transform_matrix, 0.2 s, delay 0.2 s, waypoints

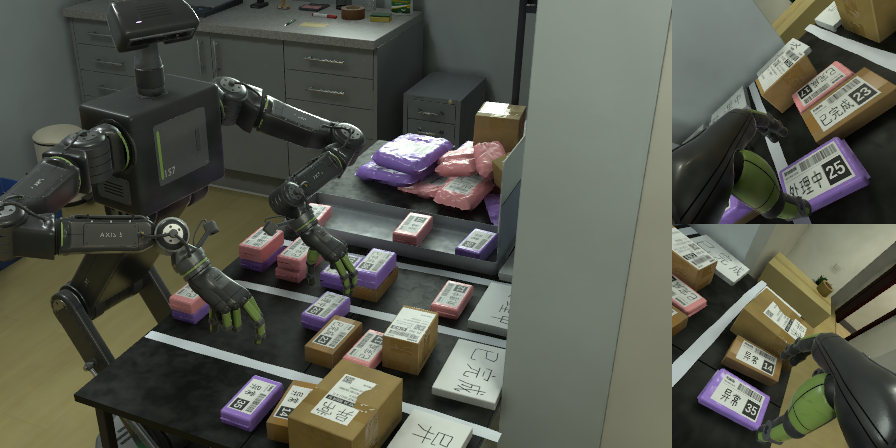R 469 -271 184, 7 2 -100, 99 14 7, 85, tips 15 -3 125, 24 97 126, 6 97 126, -10 40 66, -21 39 60. L 433 95 91, 7 1 -100, -99 -7 -7, 82, tips 15 2 124, 24 -95 125, 7 -95 125, -10 -40 66, -21 -39 60. Base. Camera 1377 -1248 1073, -51 74 -45, 83 56 -2
right matrix: -0.143 0.987 0.071 0.469 0.990 0.142 0.016 -0.271 0.006 0.073 -0.997 0.184; gripper: 0.085; thumb: 0.015 -0.003 0.125; index: 0.024 0.097 0.126; middle: 0.006 0.097 0.126; ring: -0.010 0.040 0.066; little: -0.021 0.039 0.060
left matrix: 0.070 -0.995 0.073 0.433 -0.998 -0.069 0.012 0.095 -0.007 -0.074 -0.997 0.091; gripper: 0.082; thumb: 0.015 0.002 0.124; index: 0.024 -0.095 0.125; middle: 0.007 -0.095 0.125; ring: -0.010 -0.040 0.066; little: -0.021 -0.039 0.060
base: 0.000 0.000 0.000

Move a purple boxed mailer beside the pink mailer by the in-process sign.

right matrix: -0.135 0.988 0.071 0.469 0.991 0.135 0.016 -0.271 0.006 0.073 -0.997 0.185; thumb: 0.015 -0.004 0.125; ring: -0.010 0.040 0.065; little: -0.021 0.039 0.059
left matrix: 0.063 -0.995 0.073 0.426 -0.998 -0.062 0.013 0.083 -0.008 -0.073 -0.997 0.069; gripper: 0.083; index: 0.024 -0.096 0.125; middle: 0.007 -0.096 0.125
